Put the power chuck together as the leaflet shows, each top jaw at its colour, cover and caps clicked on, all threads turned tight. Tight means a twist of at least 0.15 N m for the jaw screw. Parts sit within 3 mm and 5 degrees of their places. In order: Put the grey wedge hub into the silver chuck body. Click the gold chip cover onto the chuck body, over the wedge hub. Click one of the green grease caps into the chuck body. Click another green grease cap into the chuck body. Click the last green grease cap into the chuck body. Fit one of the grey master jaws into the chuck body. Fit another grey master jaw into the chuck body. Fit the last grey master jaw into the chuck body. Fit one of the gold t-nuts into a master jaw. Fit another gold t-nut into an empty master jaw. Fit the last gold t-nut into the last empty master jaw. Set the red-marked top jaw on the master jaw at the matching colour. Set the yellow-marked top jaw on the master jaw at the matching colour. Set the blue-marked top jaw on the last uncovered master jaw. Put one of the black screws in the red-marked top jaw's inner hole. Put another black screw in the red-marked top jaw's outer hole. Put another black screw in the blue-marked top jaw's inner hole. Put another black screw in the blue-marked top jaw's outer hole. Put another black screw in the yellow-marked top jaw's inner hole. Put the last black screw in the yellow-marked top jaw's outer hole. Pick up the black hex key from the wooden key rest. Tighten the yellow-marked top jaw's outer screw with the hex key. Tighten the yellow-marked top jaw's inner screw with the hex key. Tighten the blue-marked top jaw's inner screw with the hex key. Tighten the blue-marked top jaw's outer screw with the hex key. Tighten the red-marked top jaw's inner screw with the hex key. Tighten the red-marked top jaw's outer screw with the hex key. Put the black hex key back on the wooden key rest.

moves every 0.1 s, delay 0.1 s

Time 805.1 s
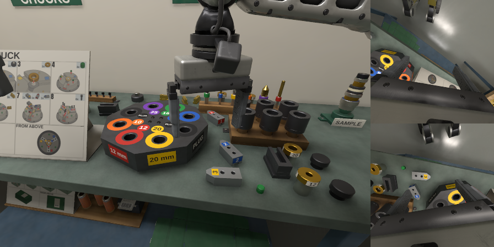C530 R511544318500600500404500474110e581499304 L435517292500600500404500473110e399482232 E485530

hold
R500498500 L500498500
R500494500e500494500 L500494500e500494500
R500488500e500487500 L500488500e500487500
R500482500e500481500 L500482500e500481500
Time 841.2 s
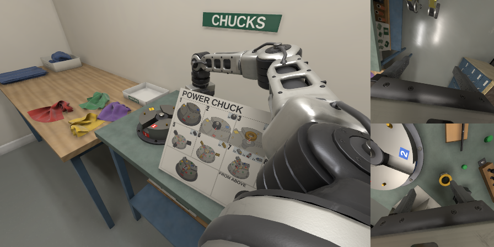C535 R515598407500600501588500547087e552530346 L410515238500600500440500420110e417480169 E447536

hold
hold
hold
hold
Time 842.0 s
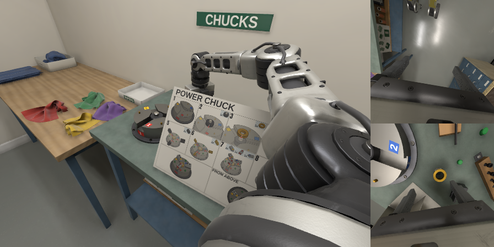C535 R515598407500600501588500547087e552530346 L410515238500600500440500420110e417480169 E447536

R511500500
R524500500
R540499500500501500500
R552499499
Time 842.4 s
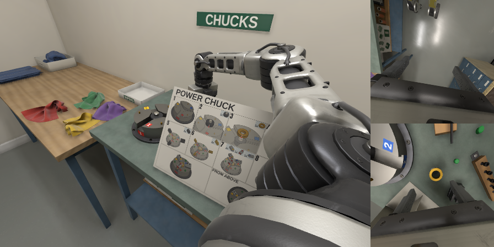C535 R521598407500600501588500547087e558531344 L410515238500600500440500420110e417480169 E447536

R560499496500501500500
R563499494500501500500
R564499491499501500500
R563499488
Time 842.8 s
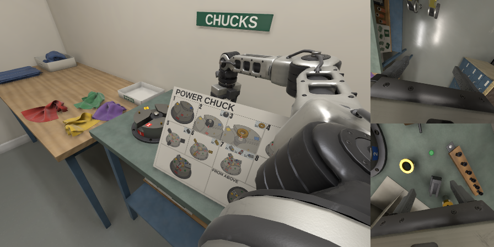C535 R544598405500600501589500545087e570534339 L410515238500600500440500420110e417480169 E447536

R563499485500501500500
R562500483500502499500e528515474
R561502481e524517475
R559505479500501500500
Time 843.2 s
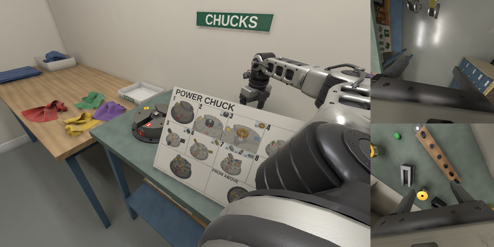C535 R571597400500600501590500544087e584539329 L410515238500600500440500420110e417480169 E447536

R559509476500501500500
R558512473
R556514472499501499500e515509475
R554515470500502500500
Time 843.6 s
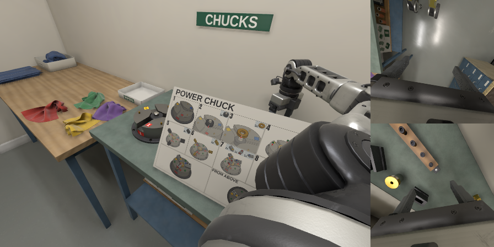C535 R596601390500600501590500543087e593544317 L410515238500600500440500420110e417480169 E447536

R552516468
R552516465
R550515464499501499500e509506479
R548516463e507507481
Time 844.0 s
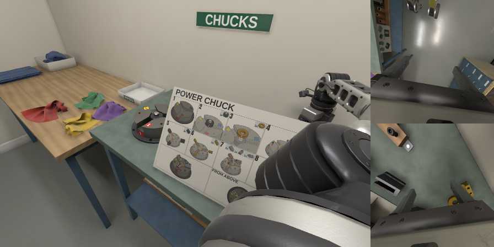C535 R619608376499600501591500541087e599547307 L410515238500600500440500420110e417480169 E447536

R544517463500501500500e506507482
R538516465500501500500e505505485
R527514473e502506488
R516511483
